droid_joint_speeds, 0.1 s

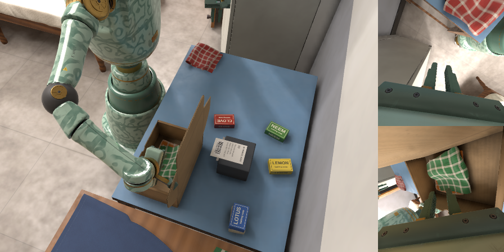R joints 41 77 -54 67 157 -98 7, 383 -495 115, 1 65 -76, -1 -76 -65, 24. L joints 30 61 -45 130 97 -116 24, 329 279 97, -1 0 -100, -94 -33 1, 18. Torso joints 348. Base. Camera 638 -946 1063, -19 53 -83, 94 34 0

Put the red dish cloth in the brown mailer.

[0.13, 0.36, 0.02, 0.74, -0.68, 0.36, 0.49, 0.79, 0.00, 0.00, 0.00, 0.00, 0.00, 0.00, 0.00, 0.83, 0.000, 0.000, 0.000, 0.00]
